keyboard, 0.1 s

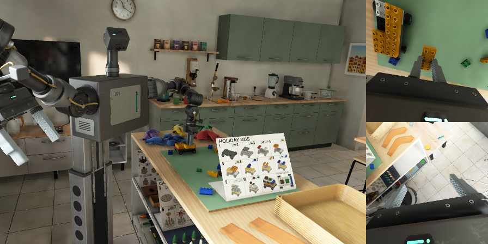R -293 211 548, 56 83 0, -8 6 -100, 110. L 71 580 1671, 0 100 -1, 44 -1 -90, 24. Base. Camera 702, 1 26 97, 100 -5 0

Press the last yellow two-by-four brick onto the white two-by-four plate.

L> r1 w24 e1 x24
